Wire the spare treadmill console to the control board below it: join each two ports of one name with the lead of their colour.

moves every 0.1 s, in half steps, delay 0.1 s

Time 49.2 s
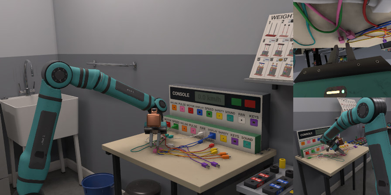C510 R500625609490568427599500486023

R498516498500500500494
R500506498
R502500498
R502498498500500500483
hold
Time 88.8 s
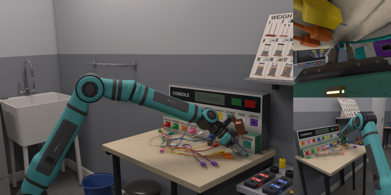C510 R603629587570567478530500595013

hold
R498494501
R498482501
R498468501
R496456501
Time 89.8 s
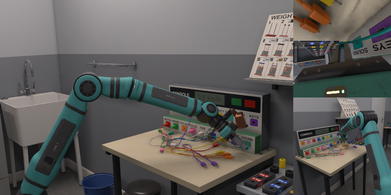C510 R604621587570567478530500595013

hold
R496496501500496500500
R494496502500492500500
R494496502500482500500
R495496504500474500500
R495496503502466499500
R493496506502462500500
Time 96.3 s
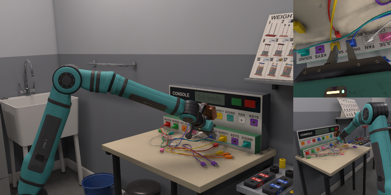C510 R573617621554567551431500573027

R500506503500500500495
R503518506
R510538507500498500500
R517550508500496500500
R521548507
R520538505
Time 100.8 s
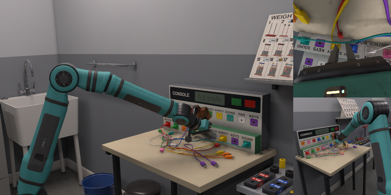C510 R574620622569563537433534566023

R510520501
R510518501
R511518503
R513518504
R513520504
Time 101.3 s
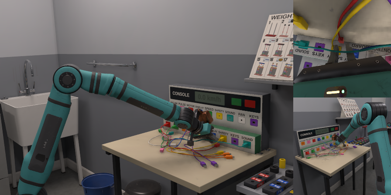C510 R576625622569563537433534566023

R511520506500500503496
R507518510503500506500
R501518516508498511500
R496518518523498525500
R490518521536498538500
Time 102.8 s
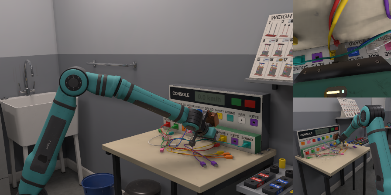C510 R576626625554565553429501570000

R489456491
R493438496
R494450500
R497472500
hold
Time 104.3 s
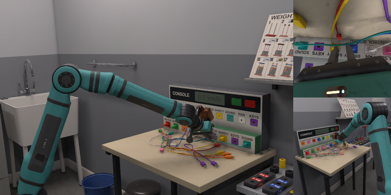C510 R575622622565564540431527567023

R513522502496500496500
R513520504
R511518506
R511518506500500503496
R507518510503500506500
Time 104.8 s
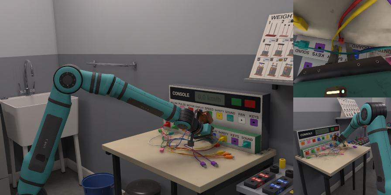C510 R576625622569562537433535566023

R500518514510500513500
R496518518523498525500
R492518523535498538500
R494518520538496541500
R497516517531496534480
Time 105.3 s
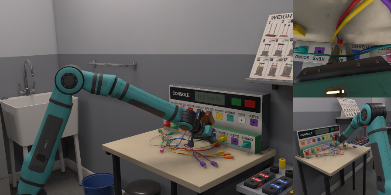C510 R576627622563565543431521570020

R497514506520498523500
hold
hold
hold
hold
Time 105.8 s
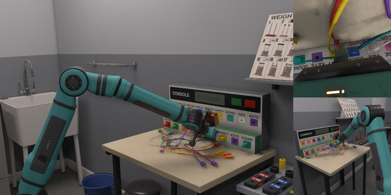C510 R576626624554565553429502570000

hold
R493506504
R492496503499500507523
R490490501
R492484494497500503500
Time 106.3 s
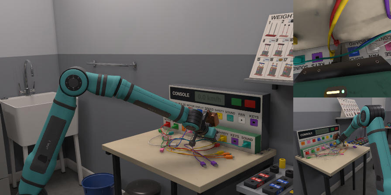C510 R576626625554566553429501570012

R493482487489500491500
R493484484478500477500
R496492484469500469500
R497496486468500467500
R497498489476500476500
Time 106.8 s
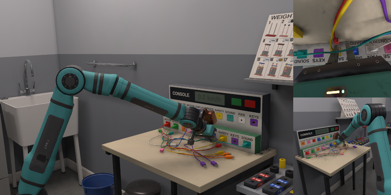C510 R575624622559566546430515570023

hold
R499498496
hold
hold
hold
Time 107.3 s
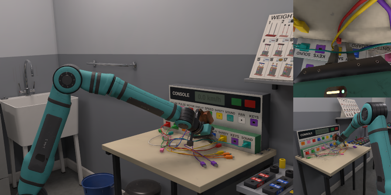C510 R575625621566564539432529567023

hold
hold
hold
R499498496506508506495
R500498492511516511500
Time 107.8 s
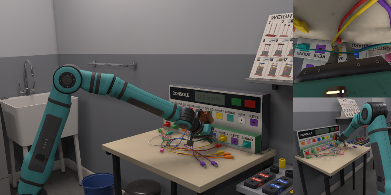C510 R575625621566564539432529567023

R503500489518522516500
R504502487519524515496
R504508490513518512500
R502512494
R501518496
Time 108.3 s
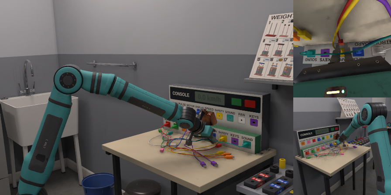C510 R576625619565566538440515578013

R499524494502502501496
R501522496
R498508499500500500497
hold
R497498500500500500497
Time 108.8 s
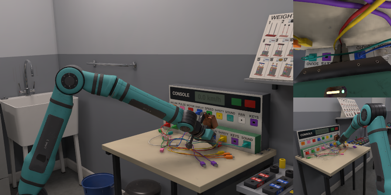C510 R577629618565566537441514579003

hold
hold
hold
R499488502
R497480500
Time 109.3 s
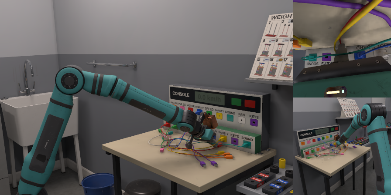C510 R576629618565566538441513579000

R495478496
R494482495498500499517
R494490495
hold
R497496498500500500500
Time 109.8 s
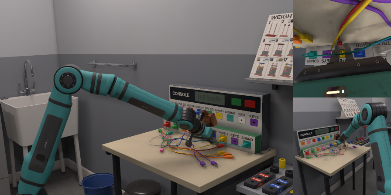C510 R576626618565566537440514579016

hold
hold
R495496494503504502500
R490496487508506506500
R483496480516512512500
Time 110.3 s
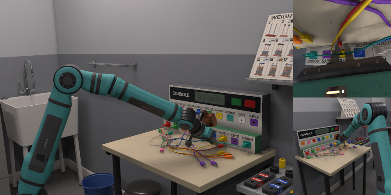C510 R576626617565567538441513580016

R482498477520514513500
R486500482517512510500
R491504489
R496510495
R497514498
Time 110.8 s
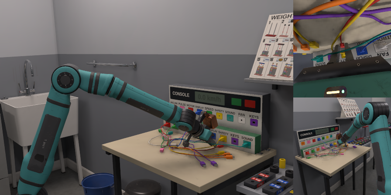C510 R573627614563567540446500584017

R498514499
R497510501
hold
hold
hold
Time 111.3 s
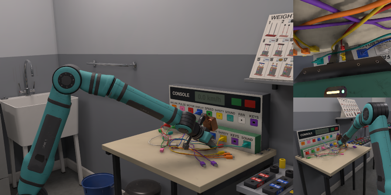C510 R573629614563567540446500584017

R498498499499500502495
hold
R498498499500500500497
R497498501
R497498501500500500497
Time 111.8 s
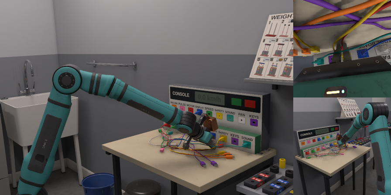C510 R573629613562567540446500584007

hold
R499496502500500500497
hold
R497496501
R493496503500498500500
R488494504500496500500
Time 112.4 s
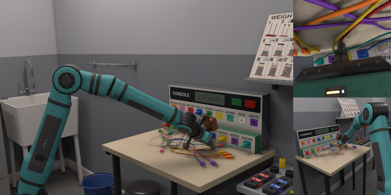C510 R573629614562567540446500584000

R481492511500490500500
R475492517501484498500
R473494523501480498500
R473498525500480500500
R479500524500484500500
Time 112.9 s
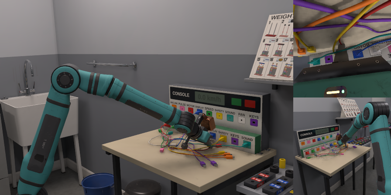C510 R570629616559567545440500580000

R485500519500488500500
hold
R496498505500496500524
hold
hold
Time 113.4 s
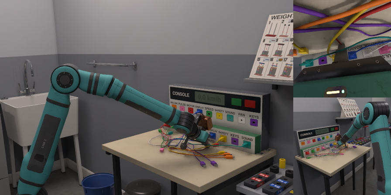C510 R567629619555567550433500574005

hold
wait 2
R500496503500508500500
R502496504500516500500
R506496508500530500500
R511498509498542499500
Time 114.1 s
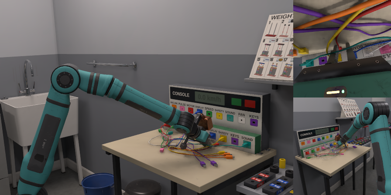C510 R567629619557567548436500577024

R511498511498546499500
R511496512498544499500
R511494509500538500500
R510496507500532500500
R507496505501528498500
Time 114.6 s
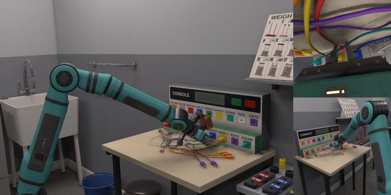C510 R570629621568568529461500592024

R506496507501526498500
R504496506500524500500
R505496506500524500500
R505498505500524500500
R505496503500522498500
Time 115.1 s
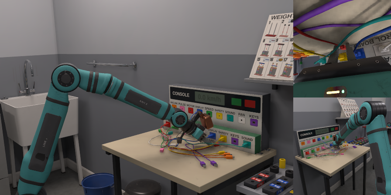C510 R572629623572567516479500598024

R506496503500518498500
R504496503500514498500
hold
R502496500
hold
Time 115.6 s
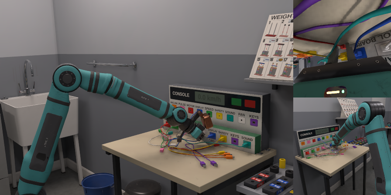C510 R572629623574567507491500600023

hold
R504498500
R506496501500500502500
R512498501500496502500
R518498502500492502500
R518498502500486500500
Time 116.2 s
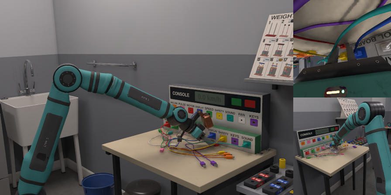C510 R573629623574567508490500600023

R516498502500482500500
R512498502500480500500
R510498502500478500500
R505496503500478500500
R503496503500476500500
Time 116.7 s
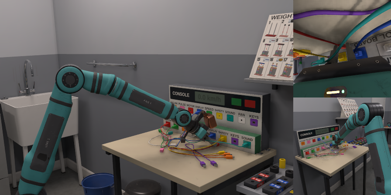C510 R577629624572567517478500597024

R503496505500472500500
R505496506500470500500
R504496506501472498500
R502494505501478498500
R500496504501486498500
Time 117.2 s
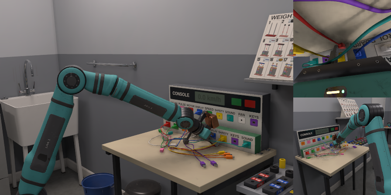C510 R578629624568567530459500591024

R499496502500492500500
hold
hold
hold
R498498499500500500476
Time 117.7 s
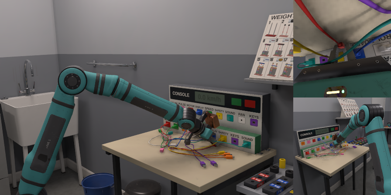C510 R578629625565567535453500588024

hold
hold
hold
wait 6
R491492500500498500500
R482482500500494500500
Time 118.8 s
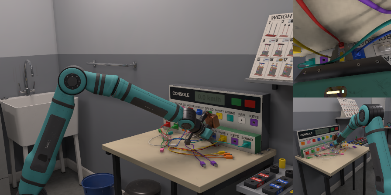C510 R578629625565567535453500588015

R479460500500486500500
R483442502500478500500
R489438503500478500500
R493448503500484500500
R495466504
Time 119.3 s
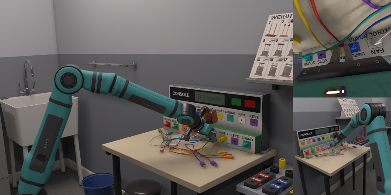C510 R575622625562567541445500583015

hold
R499492502
hold
hold
hold
R489490505
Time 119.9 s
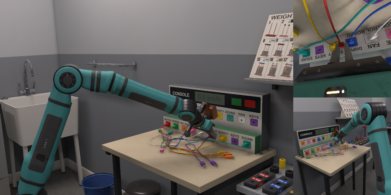C510 R575618625560567543442500581015

R480484510
R462470522
R444458534501498498500
R425442547
R410436556500496500500
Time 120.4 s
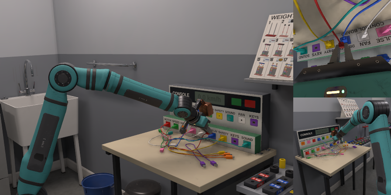C510 R569613629560567544441500581015

R405432567500494500500
R403436575500494500500
R405442584500494500500
R408450591500494500500
R418462603500494500500
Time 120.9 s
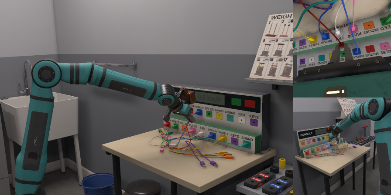C510 R549600644559567546439500579015

R431472614501494498500
R461484620
R491492619503494500500
R523498601
R540502580
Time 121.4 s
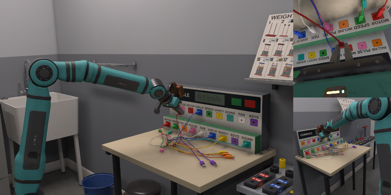C510 R540596668558566548436500577015

R541500553
R534500537
R522498521
R514498512
hold
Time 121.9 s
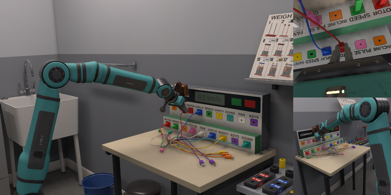C510 R548597678557566549435500576015

hold
hold
hold
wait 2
R500498497
hold
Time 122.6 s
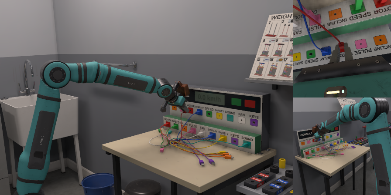C510 R548597678557566549435500576015

hold
hold
R498496499
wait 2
R500496500
R505496504
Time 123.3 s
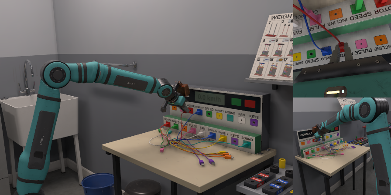C510 R548597678557566549435500576015

R509496511
R512496513
R512496513
R514496512
R514498512
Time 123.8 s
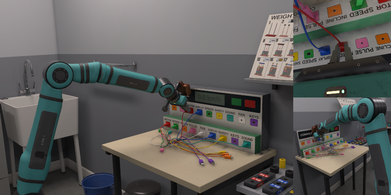C510 R551597680557566549435500576015

R517500514503500497500
R518500516504500495500
hold
hold
R503498503500500497500
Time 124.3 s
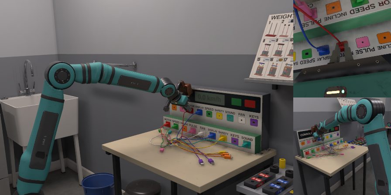C510 R552597681557566549435499576015

R497498497
R497496497498500499500
hold
R496496499
hold
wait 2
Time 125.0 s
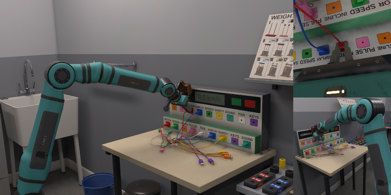C510 R552597681557566548435500576015

R497498497500500500512
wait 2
R498496499
R498496499
R494490495
R483480489
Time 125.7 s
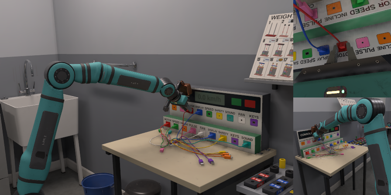C510 R552597681557566548435500576027

R468466476500502500500
R453456460500506500500
R434462442500516500500
R424476429500528503500
R429490423500538503500
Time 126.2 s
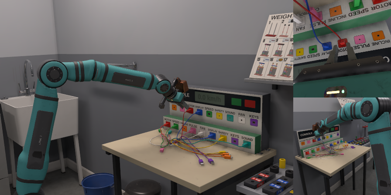C510 R545591675559566546438500578027

R442500420498546503500
R461510416496550507500
R478516411495556509500
R499522403495562511500
R513526396496566511500
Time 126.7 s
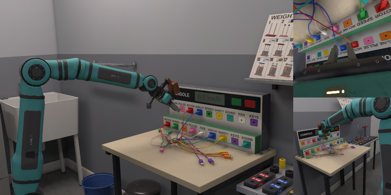C510 R534592659568569525466499594027

R525530393497570512500
R530532392498572512500
R535532394499572510500
R536532395500572508500
R537532394498572502500
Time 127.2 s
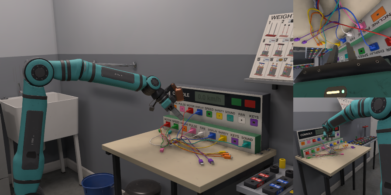C510 R538598637565575491514499599027

R535530394498572499500
R535530396496572495500
R534528395495572494500
R533530397490572492500
R532530397488572491500
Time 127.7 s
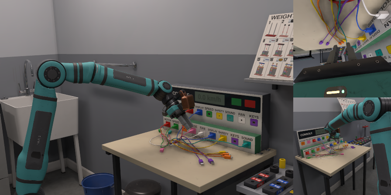C510 R546605615553575460561499579027

R532530398487572493500
R530530397488570495500
R532534393489568498500
R533536390492564498500
R534534395494550499500
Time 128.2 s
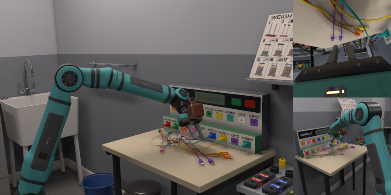C510 R553612593529569433592500539027

R532530407496534499500
R525522430498520500500
R517514452
R508508475
hold
